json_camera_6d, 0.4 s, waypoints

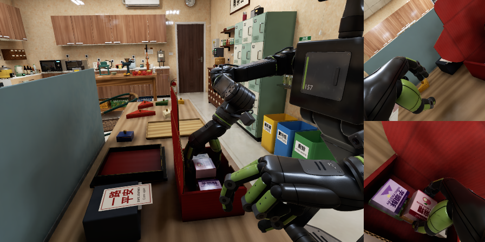R 61 134 598, 3 95 32, -99 7 -10, 54, tips 15 11 125, 23 79 125, 7 80 125, -10 42 56, -22 42 51. L 99 137 309, -48 77 41, 83 55 -5, 46, tips 15 -16 124, 24 -77 125, 7 -78 125, -10 -40 66, -21 -39 60. Base. Camera 1187, -3 -95 -31
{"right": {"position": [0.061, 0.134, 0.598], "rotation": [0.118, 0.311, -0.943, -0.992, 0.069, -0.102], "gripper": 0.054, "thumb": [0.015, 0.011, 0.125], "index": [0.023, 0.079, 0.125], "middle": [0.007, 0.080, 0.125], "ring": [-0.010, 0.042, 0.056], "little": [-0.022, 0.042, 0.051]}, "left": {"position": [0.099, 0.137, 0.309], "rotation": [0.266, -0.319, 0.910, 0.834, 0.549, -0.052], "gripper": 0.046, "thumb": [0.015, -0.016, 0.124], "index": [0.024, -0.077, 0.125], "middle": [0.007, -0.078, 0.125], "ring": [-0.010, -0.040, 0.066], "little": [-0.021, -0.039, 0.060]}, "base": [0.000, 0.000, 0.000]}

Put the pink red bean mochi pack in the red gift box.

{"right": {"position": [0.062, 0.142, 0.600], "rotation": [0.119, 0.311, -0.943, -0.992, 0.067, -0.103], "gripper": 0.039, "thumb": [0.016, 0.019, 0.124], "index": [0.024, 0.075, 0.124], "middle": [0.006, 0.075, 0.124], "ring": [-0.010, 0.042, 0.056], "little": [-0.021, 0.041, 0.051]}, "left": {"position": [0.099, 0.137, 0.309], "rotation": [0.266, -0.318, 0.910, 0.834, 0.549, -0.052], "gripper": 0.046, "thumb": [0.015, -0.016, 0.124], "index": [0.024, -0.077, 0.126], "middle": [0.007, -0.078, 0.125], "ring": [-0.010, -0.041, 0.066], "little": [-0.022, -0.039, 0.059]}, "base": [0.000, 0.000, 0.000]}
